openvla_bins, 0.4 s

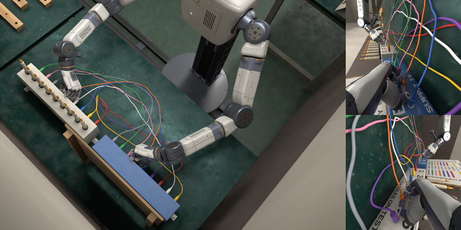R -479 -75 1529, -54 73 42, 78 62 -9, 1, tips 20 34 106, 18 57 108, 7 45 62, -10 43 56, -22 42 51. L -164 208 1452, -57 70 44, 66 70 -26, 1, tips 20 -35 106, 19 -58 107, 6 -45 63, -10 -43 56, -22 -42 51. Base. Camera 1490, 9 -35 -93

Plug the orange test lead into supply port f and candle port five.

134 121 122 128 128 128 15 128 113 135 125 142 136 128 128 128 128 128 128 128 128 128 133 120 122 128 128 128 9 129 141 135 126 115 135 128 128 128 128 128 128 128 128 128 128 128 128
